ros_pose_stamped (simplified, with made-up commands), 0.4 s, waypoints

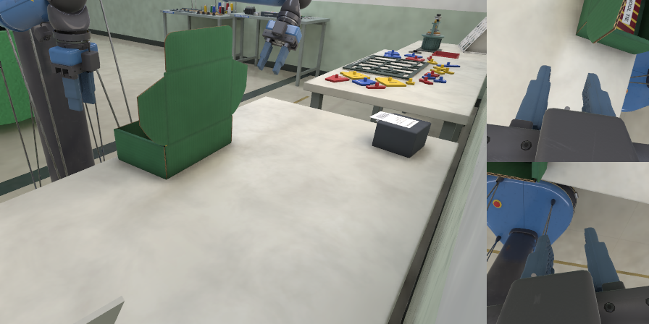R 379 -215 155, -8 1 -100, 34 -94 -4, 36. L 618 213 199, -6 -57 -82, -99 -8 12, 37. Base. Camera 1082 -648 408, -47 75 -47, 84 54 4
right_pose: {position: {x: 0.3787, y: -0.2147, z: 0.1554}, orientation: {x: -0.984, y: -0.173, z: 0.037, w: 0.012}}
right_gripper: {position: 0.0361}
left_pose: {position: {x: 0.6179, y: 0.2134, z: 0.1994}, orientation: {x: 0.713, y: -0.632, z: 0.178, w: 0.245}}
left_gripper: {position: 0.0372}
base: {forward: 0.0000, left: 0.0000, turn_left: 0.000}

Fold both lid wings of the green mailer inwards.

right_pose: {position: {x: 0.4678, y: -0.2511, z: 0.1724}, orientation: {x: -0.911, y: -0.411, z: 0.026, w: 0.010}}
left_pose: {position: {x: 0.5914, y: 0.1995, z: 0.1918}, orientation: {x: 0.659, y: -0.661, z: 0.242, w: 0.265}}
base: {forward: 0.0004, left: -0.0001, turn_left: 0.000}
